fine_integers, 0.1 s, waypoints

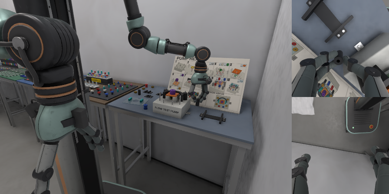R 183 -289 137, 0 0 -100, 0 100 0, 126, tips 0 -75 146, 12 74 147, -12 74 147. L 421 335 69, 1 0 -100, -85 -52 0, 8, tips 0 12 145, 12 -14 146, -12 -13 147. Base. Camera 392 -471 374, -28 89 -35, 95 30 -2
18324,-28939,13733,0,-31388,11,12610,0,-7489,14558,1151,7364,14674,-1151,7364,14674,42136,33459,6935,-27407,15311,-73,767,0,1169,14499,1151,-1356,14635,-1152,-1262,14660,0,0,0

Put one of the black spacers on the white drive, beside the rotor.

18166,-28905,13775,-1,-31405,4,12610,0,-7487,14559,1151,7360,14675,-1152,7360,14675,39268,31143,10036,-27423,15307,-60,0,0,199,14052,1152,-488,14332,-1152,-598,14380,5,-2,-4
